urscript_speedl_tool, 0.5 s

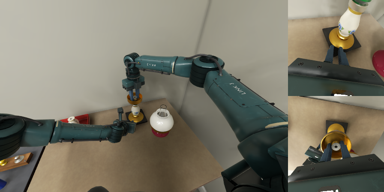R -53 364 492, 0 100 1, 78 0 63, 27. L -84 506 431, 16 60 78, 98 0 -21, 16. Base. Camera 533, 0 59 81, 100 0 0

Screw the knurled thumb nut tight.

speedl(in_tool([0.000, 0.000, 0.002, -0.01, 0.00, 0.94]), a=5) # right
rq_move(219) # right
speedl(in_tool([0.000, 0.000, 0.000, 0.00, 0.00, 0.00]), a=5) # left
rq_move(218) # left
set_base([0.000, 0.000, 0.000])
